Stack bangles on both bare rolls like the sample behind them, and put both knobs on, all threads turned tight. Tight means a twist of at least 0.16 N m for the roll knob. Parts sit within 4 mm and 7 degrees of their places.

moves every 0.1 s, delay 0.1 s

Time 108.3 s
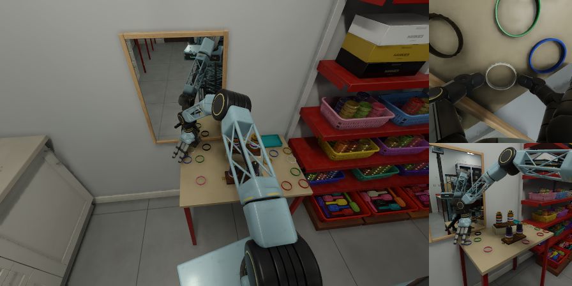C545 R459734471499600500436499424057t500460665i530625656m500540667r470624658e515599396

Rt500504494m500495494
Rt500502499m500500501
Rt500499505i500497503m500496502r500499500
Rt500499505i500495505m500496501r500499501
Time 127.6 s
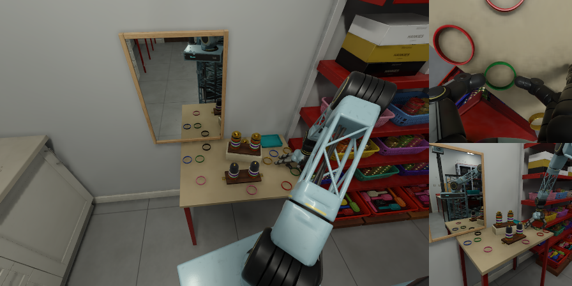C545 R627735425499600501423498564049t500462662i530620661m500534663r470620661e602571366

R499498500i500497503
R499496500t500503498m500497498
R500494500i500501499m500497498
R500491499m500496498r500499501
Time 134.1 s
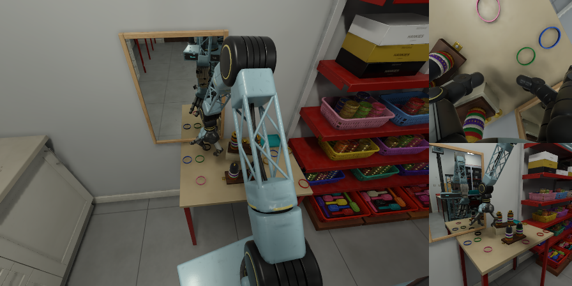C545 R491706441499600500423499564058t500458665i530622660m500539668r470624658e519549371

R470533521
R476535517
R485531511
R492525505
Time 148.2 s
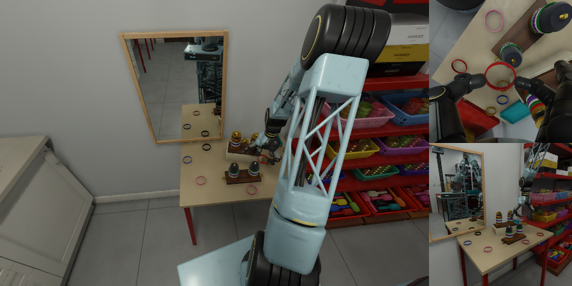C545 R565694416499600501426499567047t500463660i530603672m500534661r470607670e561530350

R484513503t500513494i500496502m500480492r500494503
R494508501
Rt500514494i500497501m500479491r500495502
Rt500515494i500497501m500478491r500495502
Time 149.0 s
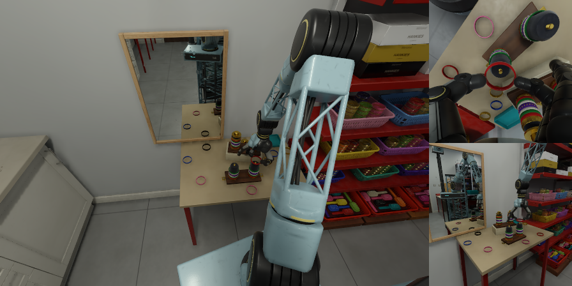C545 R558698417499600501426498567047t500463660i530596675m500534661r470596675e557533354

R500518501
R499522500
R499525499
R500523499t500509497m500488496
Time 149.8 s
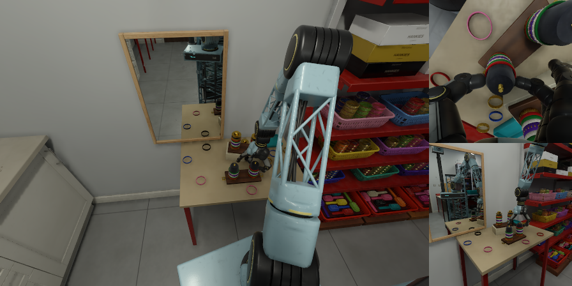C545 R558713418499600501426499567049t500463661i530595676m500535662r470595676e558542364

Rt500498503m500501503
Rt500495507m500504507
Rt500497506i500514493m500505507r500514493
Rt500498504i500517491r500517491
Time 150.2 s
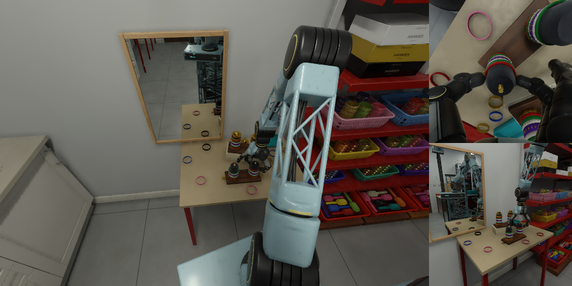C545 R559713417499600501426498567056t500459667i530595676m500538668r470595676e558542364

Rt500498501i500517490m500502502r500517490
R499495500i500516489r500516489
R499485500t500500499i500514490r500513490
R501472499i500510492r500509492
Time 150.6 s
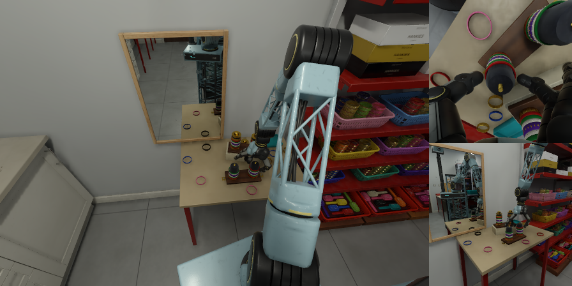C545 R558711417499600501426498567062t500456670i530617663m500541671r470618663e558542363

R504462498t500500499
R512459496t500502497i500502498m500499499r500504497
R524464492t500503499i500502498m500495499r500504496
R536477487t500500499i500504497m500500499r500505496
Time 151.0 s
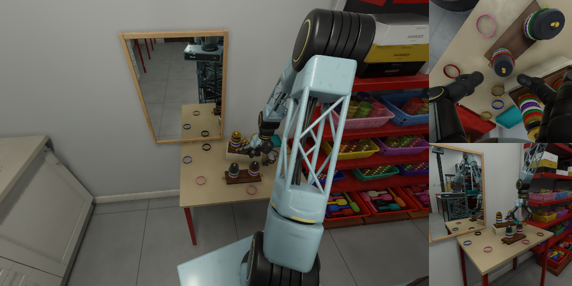C545 R563695416499600501426498567058t500458667i530621660m500540671r470622659e560531351

R545493484t500501500m500498499r500502498
R547508483t500505499i500500499m500493498r500496503
R547517483t500509498i500494505m500486496r500493506
R545522484t500499499i500502499m500502500r500502499
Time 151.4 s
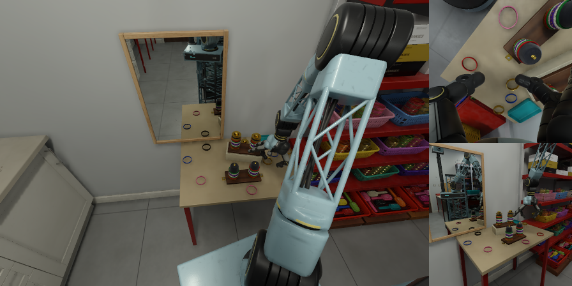C545 R582696409498600501426498567047t500462666i530621660m500533668r470620660e570531346

R542526484t500500499i500501500m500501499r500501499
R539531485t500494500i500504496m500509500r500505496
R536536486t500496500
R531538489i500502498r500502498
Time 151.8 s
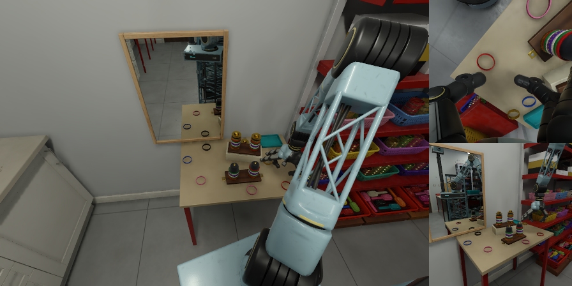C545 R597706403498600501426498567052t500461665i530623658m500536668r470624658e580536349

R524539491
R515536494
R508530496r500504496
R503520499r500505496
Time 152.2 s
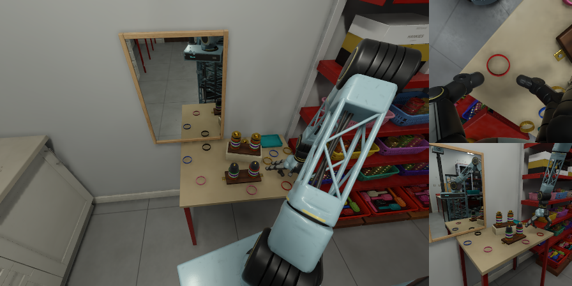C545 R605722400498600501426498567057t500459666i530625657m500539668r470621661e590547355

R501509500
R500502500r500503497
hold
hold
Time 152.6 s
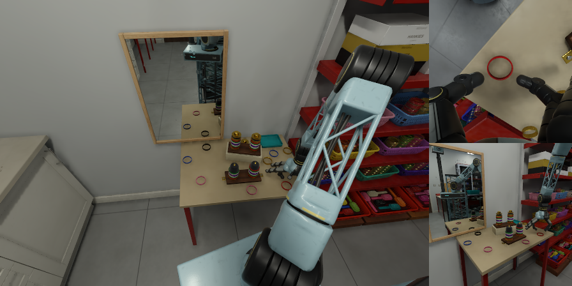C545 R606726400499600501426499567058t500458666i530625657m500539668r470625657e592551358

R499509500
R499517500
R500521500
R500519500
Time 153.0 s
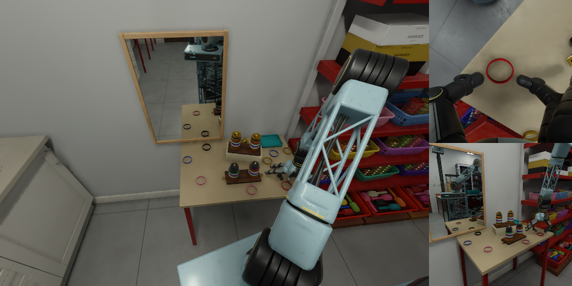C545 R606730400499600501426499567058t500459666i530625657m500539668r470625657e592553359

R500514499
R500510499
hold
hold
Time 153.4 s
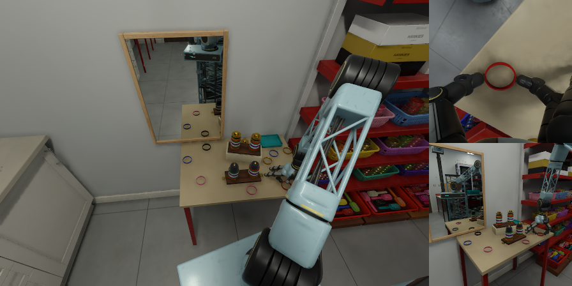C545 R606735400499600501426499567057t500459665i530625657m500539668r470625657e593558363

Rt500503496m500497495
Rt500504493m500493492
Rm500495494
R500500500t500503500i500499501m500497501r500499501
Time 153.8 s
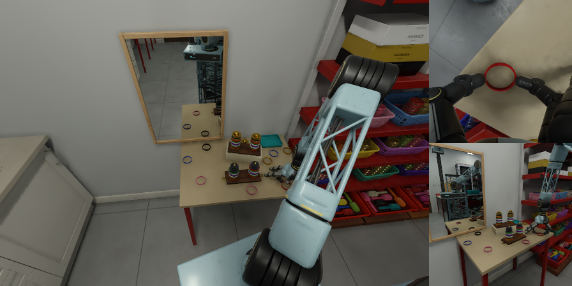C545 R606736400499600501426499567050t500462660i530625657m500535662r470625657e593558363

Rt500500505i500496504m500498503r500496504
Rt500501503i500494505m500496500r500494505
Rt500502501i500494505m500496498
R500501500i500497502
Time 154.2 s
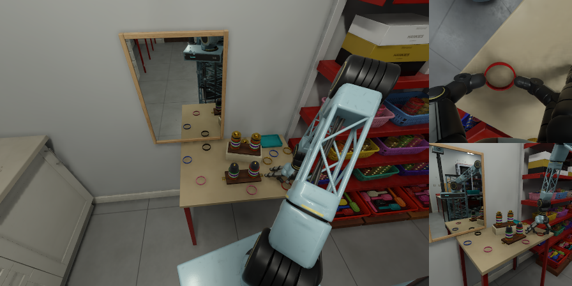C545 R606735400499600501426499567048t500462661i530619662m500534663r470619661e594558363

R500499500i500497502r500497502
R500497500
R500495500t500503498m500496498
R500493500r500499501
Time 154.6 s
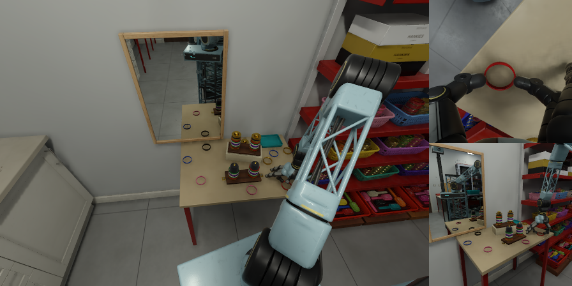C545 R606734400499600501426499567047t500463662i530617663m500533662r470617663e593557362

R500486500t500504497i500499501m500496497r500498501
R499477500i500498502m500494497r500497502
R498465500t500505498i500497502m500493497r500497502
R495455501t500505498i500496503m500492497r500497502
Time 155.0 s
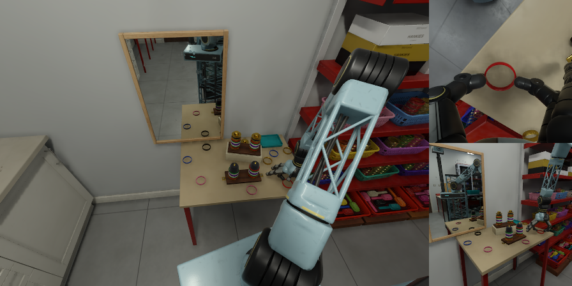C545 R606725400499600501426499567048t500463660i530615665m500534661r470614665e591550357

R489449503e478463475
R482447504t500507497i500497502m500490496r500497502
R472451506
R463459506t500508497i500497502m500489496r500497503
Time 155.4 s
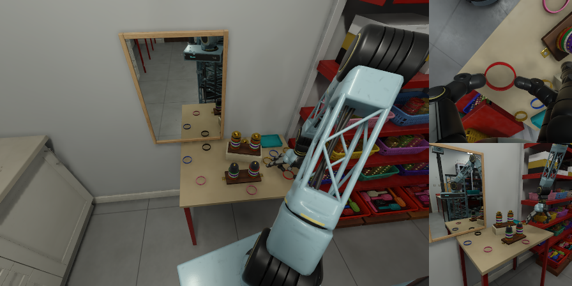C545 R600706401499600501426498567048t500463660i530611667m500534661r470612667e584539349

R454469509i500497502m500488495r500497503
R448477510
R445484510t500509496i500497502m500486495
R444490510t500510496i500497502r500499500
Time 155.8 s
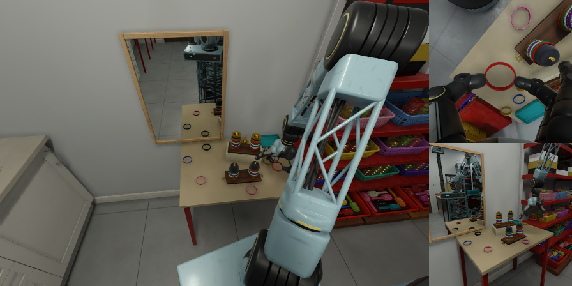C545 R578693405499600501426499568048t500463660i530608669m500534661r470609670e567528344

R443495510i500496502m500485494
R442498511t500511495i500496502m500484494r500499501
R442500510t500512495m500483493r500496502
R443502510i500497501m500482493
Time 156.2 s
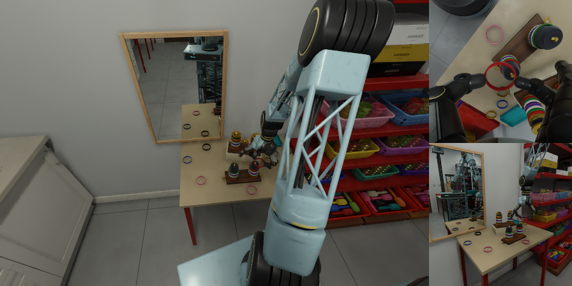C545 R557692409499600501426499568048t500463660i530604672m500534661r470608670e557527346

R445505510t500513495i500497502r500498501
R448507510t500513494i500497502m500481492r500496502
R456510508
R468512506t500514494i500497501m500479492r500495502
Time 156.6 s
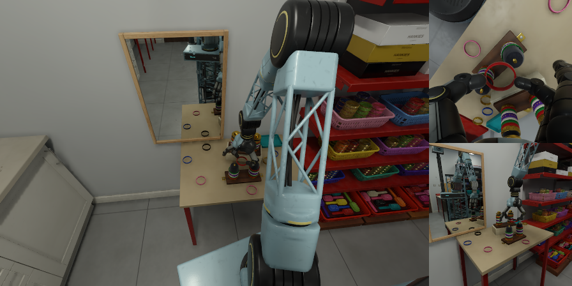C545 R533695413499600501426499567048t500463660i530601674m500534661r470602673e542529352

R482510503t500515493i500497501m500479491r500495502
R493505501i500497501m500478491r500496502
Ri500497501r500497502
hold
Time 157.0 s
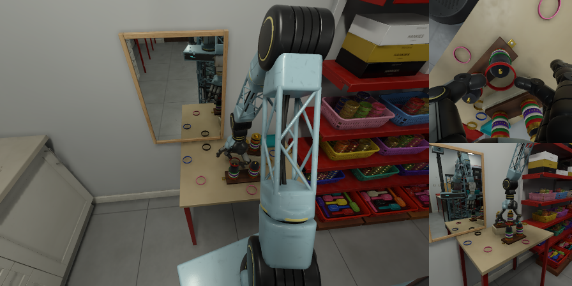C545 R528698414499600501426499567048t500463660i530597675m500534661r470597675e539531354

hold
R500504500
R500509500i500499501r500498500
R500516500
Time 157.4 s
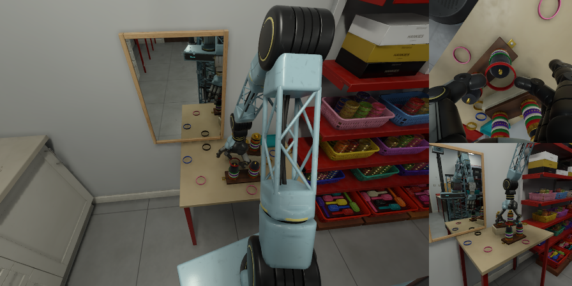C545 R528699414499600501426498567048t500463660i530596675m500534661r470596676e539531354

R500521500
R500524500
R500524500t500512495m500483494
R500520499t500504498m500494498
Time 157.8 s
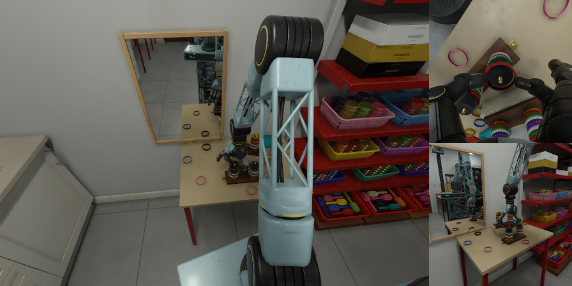C545 R529709414498600500426499568048t500463660i530595676m500534661r470594676e539538362

R500514500501500499500t500500501m500500501
R500507500t500499500m500501501
Rt500499501m500501502
Rt500499502m500502503
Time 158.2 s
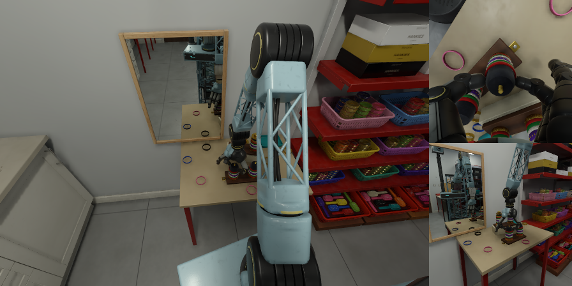C545 R529713414499600501426499568049t500463660i530595676m500535662r470594676e537540364

R500500500t500496506i500502499m500504506r500502499
Rt500496508i500511494m500505508r500511495
Ri500519489r500520489
Rt500497503i500520488m500502503
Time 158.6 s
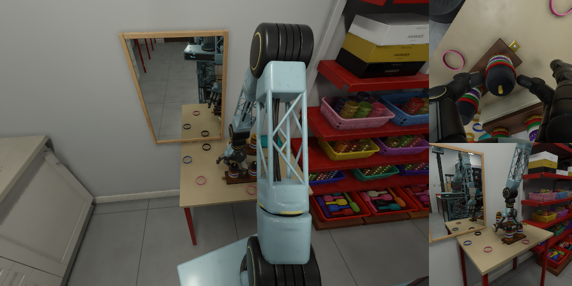C545 R528713414499600501426499568060t500458668i530604671m500541670r470604671e537540364

Rt500498501i500518488r500515490
R500496500500499500500t500499499i500511492r500511492
R500486500500497500500t500501499i500507494r500510493
R501473500500492500500t500500499i500504496
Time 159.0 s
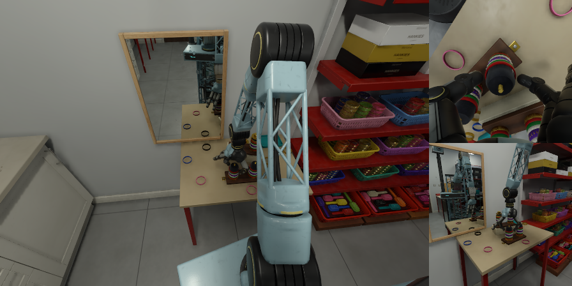C545 R528710414499600501425499566062t500456669i530622660m500541671r470621660e537539362

R503462500500482501500r500504497
R507456499499474501500t500501498
R514455498499469500500t500503499i500500501m500496499r500499501
R520457498500468500500t500501498i500501500m500499497r500499500
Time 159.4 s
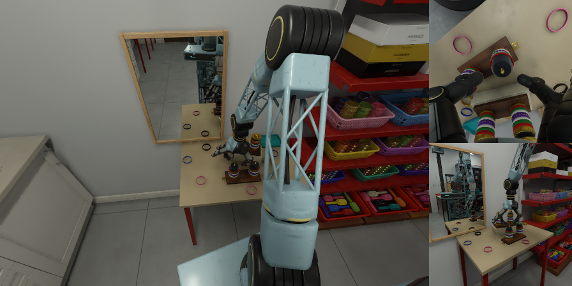C545 R530696414499600501410498543061t500457668i530624657m500541671r470625657e543531354

R527461499500469500500t500502500i500499501m500496499
R534466500499469501500t500505499i500494505m500492499r500497502
R539471501499469501500t500499499i500501499m500501499r500505496
R542476503499469500500t500498499i500503497r500505496
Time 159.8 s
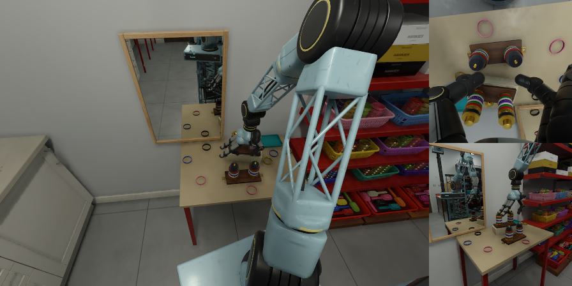C545 R542680413499600501400499499051t500461667i530619662m500535669r470618663e555524342

R544482505500469500500i500505496r500505496
R546487508500469500500i500505496r500504496
R547493511500469500500
R546499515499469500500i500503497
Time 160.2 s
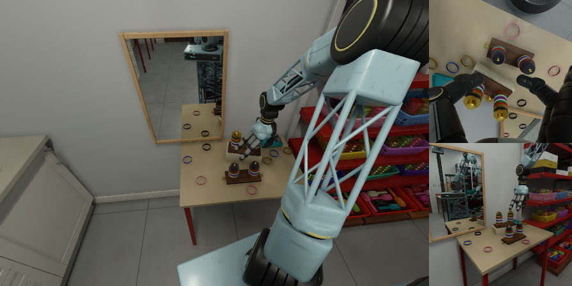C545 R563673416499600500413499450059t500458666i530624658m500540668r470622660e572524335

R542507519500469500500r500504496
R539514523500469500500r500503497
R534520526500469500500
R528526529501470500500
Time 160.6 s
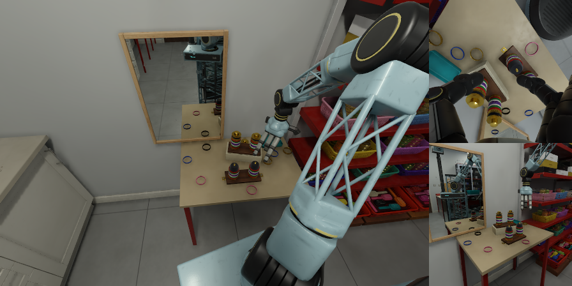C545 R578676424499600498439498420059t500458666i530625657m500540668r470621661e583530338

R522533529501471500500r500503497
R516538529501476499500
R510543528501487499500r500503497
R505548526501496499500r500503497
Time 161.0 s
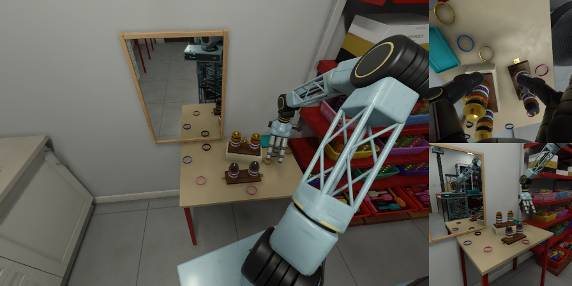C545 R587692437499600498474498403059t500458666i530625657m500540668r470619662e597549352

R502551522r500503497
R500552518r500503497
R499550513r500503497
R499546508
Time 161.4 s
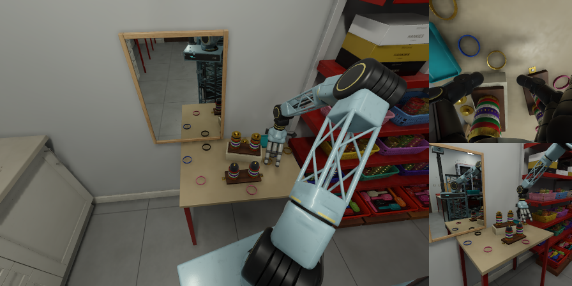C545 R588713445499600498475497403059t500458666i530625657m500540668r470616664e599565364

R498538504r500505496
R498528501
R499514500
Rr500505496
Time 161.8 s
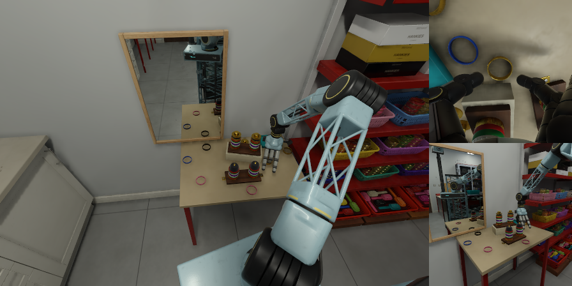C545 R588725446500600498474498403059t500458666i530625657m500540668r470620662e599572369

Rr500504496
hold
Rr500504496
hold
R500506500
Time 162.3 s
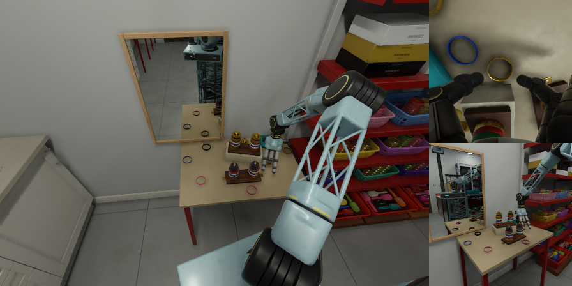C545 R588725446500600499474499403059t500458666i530625657m500540668r470621661e599573370

R499514500
R499519500
R500519500
R500516500
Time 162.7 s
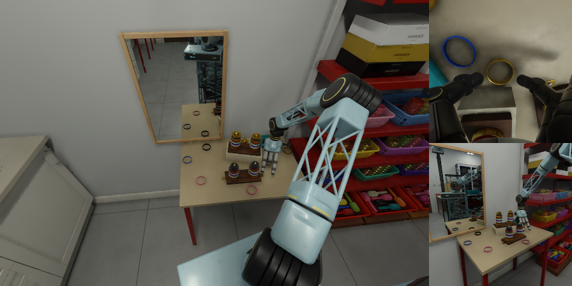C545 R588731446500600498474498403059t500458666i530625657m500540668r470621660e599577372

R500511500r500505496
R500505500
R500503498r500503497
hold
